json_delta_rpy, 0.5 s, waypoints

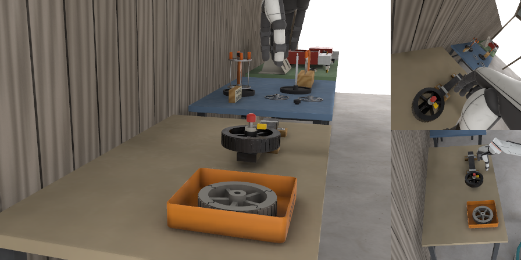R 726 -224 295, 0 -1 -100, 56 -83 0, 100, tips 21 6 176, 30 127 178, 6 127 178, -18 128 173, -39 130 154. Camera 269 808 382, 54 -81 -24, -83 -55 0

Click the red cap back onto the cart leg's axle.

{"done": true}
